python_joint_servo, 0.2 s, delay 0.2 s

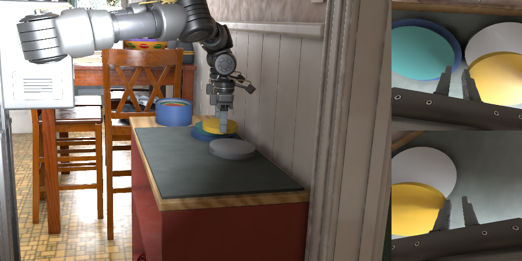R joints 100 -7 -115 61 -71 21 -7, 595 -12 113, 0 0 -100, -23 -97 0, 21. L joints 104 11 -127 67 -63 25 -45, 642 193 114, 1 1 -100, -22 -98 -1, 21. Torso joints 677. Base. Camera 134 -1386 451, 25 94 -23, 97 -25 2
right.servo_j([1.740, -0.117, -2.006, 1.071, -1.246, 0.360, -0.128])
right.gripper.move(0.021)
left.servo_j([1.815, 0.190, -2.225, 1.170, -1.093, 0.439, -0.782])
left.gripper.move(0.021)
torso.move(0.677)
base.move(0.000, 0.000, 0.000)

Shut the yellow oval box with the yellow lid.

right.servo_j([1.819, -0.142, -1.972, 1.256, -1.217, 0.366, 0.247])
right.gripper.move(0.023)
left.servo_j([1.870, 0.271, -2.196, 1.263, -1.119, 0.434, -0.962])
left.gripper.move(0.023)
